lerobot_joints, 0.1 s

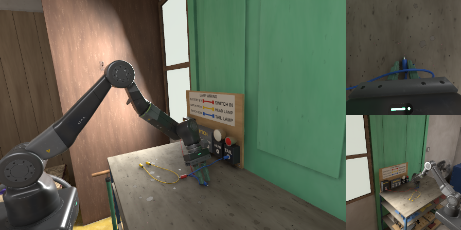R joints -8 58 73 -33 50 105, 685 -72 23, 11 -41 -91, -97 -25 0, 24. Torso joints 484. Base. Camera 354 -707 450, 31 93 -20, 94 -33 -7
{"j1.pos": -7.6, "j2.pos": 58.0, "j3.pos": 73.5, "j4.pos": -33.4, "j5.pos": 50.4, "j6.pos": 105.1, "grip.pos": 22, "t1.pos": 484.1, "forward.pos": 0.0, "left.pos": 0.0, "turn_left.pos": 0.0}

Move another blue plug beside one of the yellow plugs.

{"j1.pos": -7.7, "j2.pos": 58.3, "j3.pos": 73.8, "j4.pos": -33.6, "j5.pos": 50.0, "j6.pos": 105.6, "grip.pos": 22, "t1.pos": 484.1, "forward.pos": 0.0, "left.pos": 0.0, "turn_left.pos": 0.0}
